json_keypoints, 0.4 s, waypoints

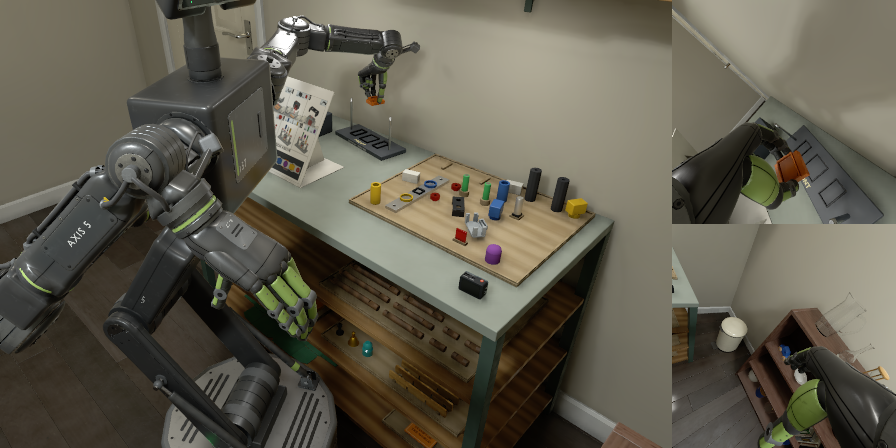R 314 -461 359, 0 0 -100, 100 0 0, 96, tips 15 -12 123, 21 106 124, 4 106 125, -13 107 122, -28 104 102. L 196 767 182, 1 -1 -100, 68 -73 1, 34, tips 15 -23 124, 24 -71 125, 6 -71 125, -10 -43 56, -22 -42 51. Base. Camera 536 -904 801, -23 80 -55, 96 27 -1
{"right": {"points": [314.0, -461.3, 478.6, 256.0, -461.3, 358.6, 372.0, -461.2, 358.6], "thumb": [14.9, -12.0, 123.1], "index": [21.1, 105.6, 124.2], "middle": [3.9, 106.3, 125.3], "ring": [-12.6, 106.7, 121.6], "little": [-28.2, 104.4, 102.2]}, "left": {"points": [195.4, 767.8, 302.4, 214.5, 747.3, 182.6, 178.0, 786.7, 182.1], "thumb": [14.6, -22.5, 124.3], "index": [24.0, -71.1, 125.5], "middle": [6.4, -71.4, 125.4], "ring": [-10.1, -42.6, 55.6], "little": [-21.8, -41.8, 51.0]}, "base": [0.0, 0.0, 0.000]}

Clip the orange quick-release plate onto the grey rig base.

{"right": {"points": [314.4, -461.7, 478.5, 256.3, -461.6, 358.6, 372.3, -461.5, 358.5]}, "left": {"points": [172.0, 797.5, 235.4, 187.1, 785.5, 115.4, 157.5, 810.4, 115.4], "thumb": [18.1, -57.1, 111.8], "index": [22.0, -53.2, 120.4], "middle": [5.6, -54.2, 119.3], "ring": [-10.3, -42.8, 55.2], "little": [-21.4, -41.8, 51.1]}, "base": [-0.1, -0.5, 0.000]}
